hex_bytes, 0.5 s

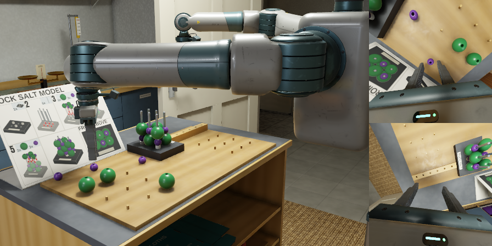R -4 287 1544, 0 100 0, -90 0 -44, 80. L -306 430 1166, 0 100 0, 16 0 -99, 44. Base. Camera 502, -1 27 96, 100 2 0

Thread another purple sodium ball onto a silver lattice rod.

8008008008008008006007F37FD9F9800800800A7D800800800
